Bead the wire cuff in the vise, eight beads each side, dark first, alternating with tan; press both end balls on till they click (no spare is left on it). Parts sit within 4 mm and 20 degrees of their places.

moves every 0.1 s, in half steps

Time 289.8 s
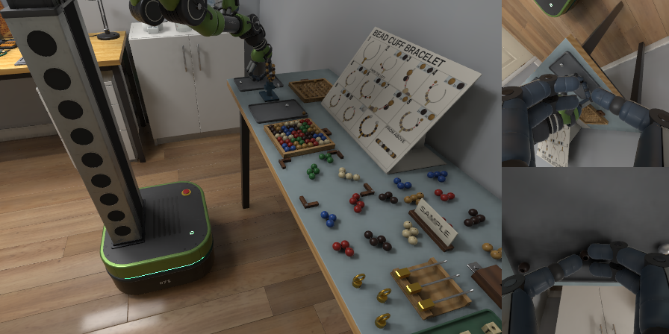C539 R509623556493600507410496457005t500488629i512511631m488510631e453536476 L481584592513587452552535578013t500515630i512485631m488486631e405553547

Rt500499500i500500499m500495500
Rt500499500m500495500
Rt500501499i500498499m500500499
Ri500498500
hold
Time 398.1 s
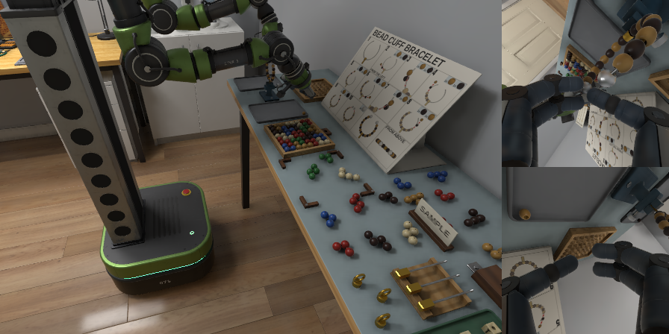C539 R541603489517566573425460553014t500484629i512515631m488515630e435560433 L521587510503565424571553547002t500510629i512489632m488492630e422557538

L499500499499500501500t500497498i500506496m500502499
Lt500493496i500509495m500505498
L500502497496502501500t500489493i500512493m500508496
L499502496494502500500i500512492m500507496
L500504494493504501500t500491495i500513491
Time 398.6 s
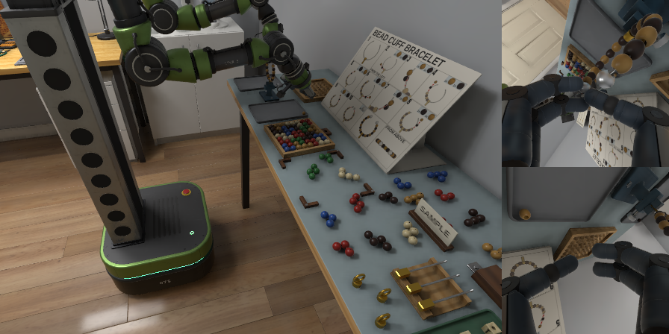C539 R541603489517566573425460553014t500484629i512515631m488515630e435560433 L521588510502563423571554546000t500507627i512489632m488498627e422557539

L499504493492504503500i500514491
L500506492492504503500t500492496
L500506489492504503500
L500508489493504501500
L499508487493504501500
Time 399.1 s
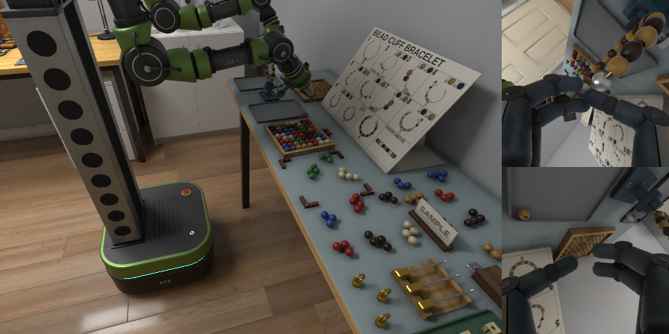C539 R541603489517566573425460553014t500484629i512515631m488515630e435560433 L521588510499559419571558541000t500507627i512489631m488499627e424556539

L500508486
hold
L499506487t500494498i500515491
hold
hold
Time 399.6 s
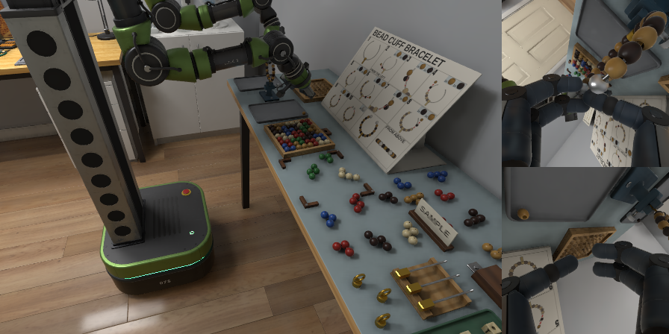C539 R541603489517566573425460553014t500484629i512515631m488515630e435560433 L521588509497557418571559539000t500506626i512489631m488499626e425556539

L499506487500502503500
L500506486501504504500
L500508486500508506500
L499508484501508507500
L499508484501510507500t500495499
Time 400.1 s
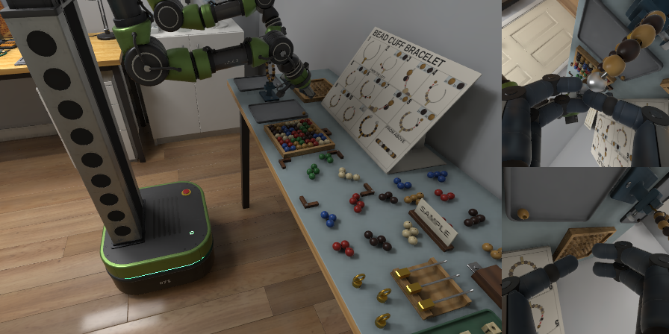C539 R541603489517566573425460553014t500484629i512515631m488515630e435560433 L521589509493558419571561536000t500506626i512488630m488499626e427555540

L499508484503510508500
L499508484503510508500
L499506484504508507500t500492496i500513495
hold
hold
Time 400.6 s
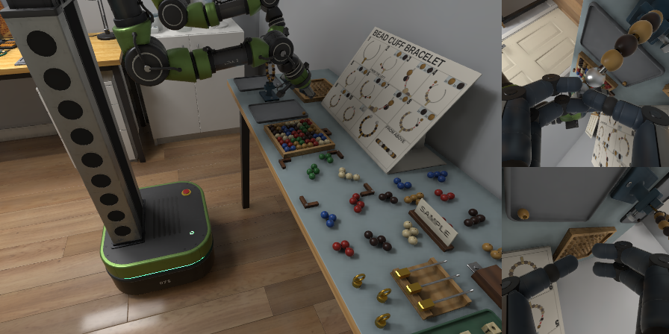C539 R541603489517566573425460553014t500484629i512515631m488515630e435560433 L521589509486559420570563534000t500506625i512488630m488499626e431554540

hold
L499506484504502501500
L499506484507504504500
L499506484511504506500
L499506484513504504500
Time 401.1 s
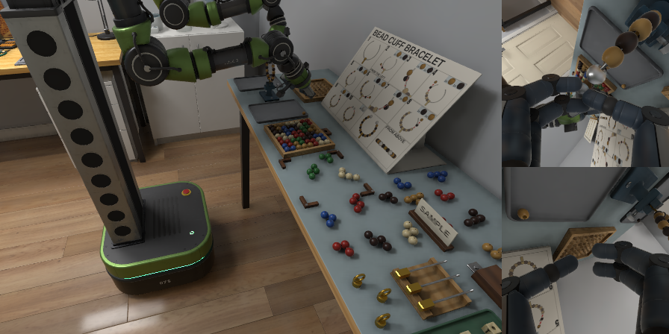C539 R541603489517566573425460553014t500484629i512515631m488515630e435560433 L521589509483562423569563535000t500506625i512488630m488499626e432553539

L497506486514504503500
L497508486513504501500
hold
hold
hold
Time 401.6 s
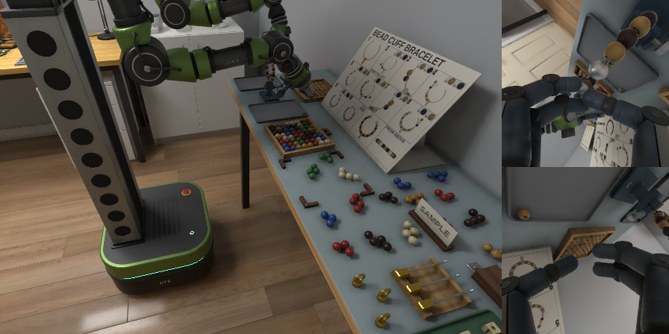C539 R541603489517566573425460553014t500484629i512515631m488515630e435560433 L521589509481566428569561538000t500505625i512488630m488498626e434553538

hold
L497504489
L496502493
L496498496
L496496499
L496494501
L496492501
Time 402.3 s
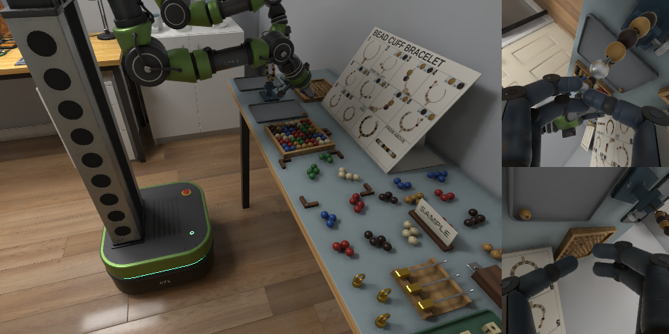C539 R541603489517566573425460553014t500484629i512515631m488515630e435560433 L521588510481566428569561538000t500506627i512489632m488499627e433553538

L496494501
hold
Lt500490493
hold
hold
L497498500
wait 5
L497498500
hold
Lt500493495i500509495m500502499
R496494496 Lt500498499i500503499m500501500
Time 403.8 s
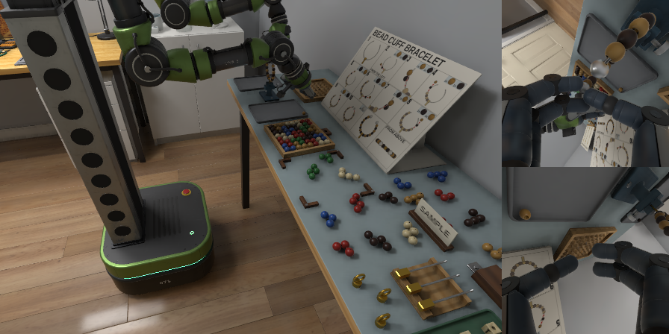C539 R541603489517566573425460553014t500484629i512515631m488515630e435560433 L521588510481566428569561538000t500507627i512489632m488498627e433553539

R494488492 Lt500501500i500499500m500499500
R490478482 Lt500502500i500498500m500498500
R487470473 L497498500t500504500i500496500m500496500
R483458463 L496494504t500505500i500496499m500494500
R480452458 L493486513t500511501i500493499m500488502
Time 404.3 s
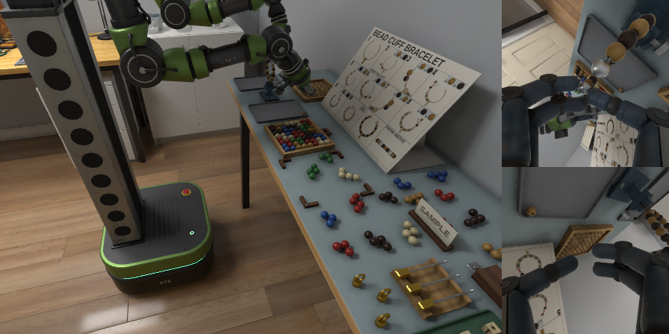C539 R539598484518566573425460553014t500484629i512515631m488515630e433561432 L520588510481566428569561538005t500512627i512485632m488494627e433553539

R479450456 L489476525t500509502i500496499m500488503
R480452460 L486464537
R483458466 L477450548t500502501m500495502
R486466472 L470438555
R490478479 L460432559
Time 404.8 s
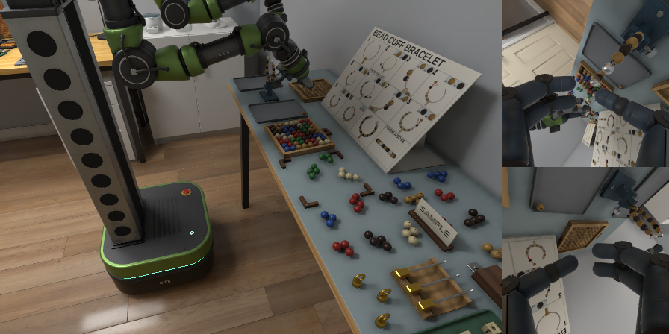C539 R536589476518566573425460554014t500484629i512515631m488515630e429561431 L517579519482567428569561538020t500519629i512481631m488483630e432553541

R493484487 L456434561m500499500
L455442557
R497494497 L458452551
L463462540
R499498499 L470470533
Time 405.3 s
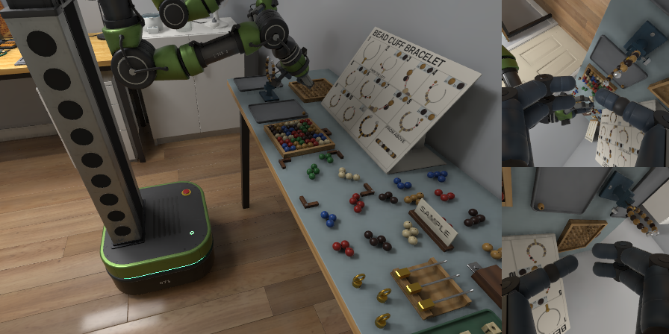C539 R536588475517566573425460553014t500484629i512515631m488515630e429561431 L509569529482567428569561538020t500519629i512481631m488482630e429554544

L477480523
L484486516
hold
hold
hold
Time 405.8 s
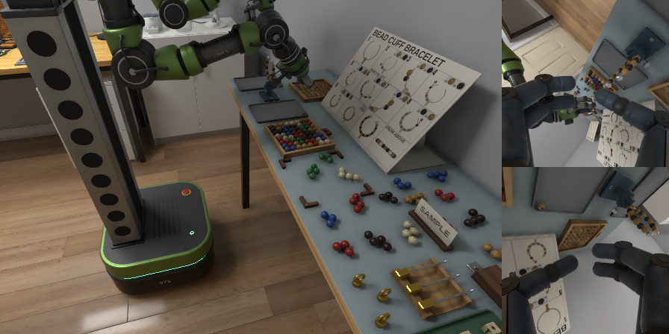C539 R536588475517566573425460553014t500484629i512515631m488515630e429561431 L507567532481566428569561538020t500519629i512481631m488482630e429554545

hold
hold
hold
hold
hold
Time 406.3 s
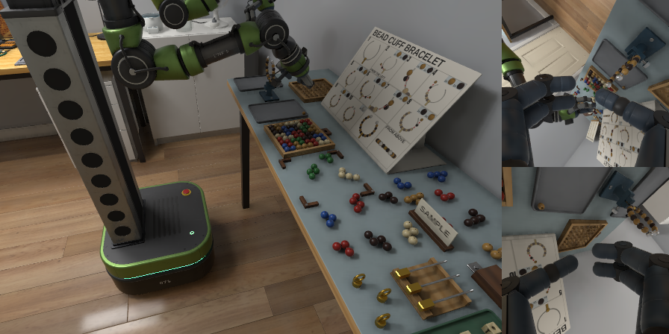C539 R536588475517566573425460553014t500484629i512515631m488515630e429561431 L507567532481566428569561538020t500519629i512481631m488482630e429554545

hold
hold
hold
hold
hold
L497498500
done
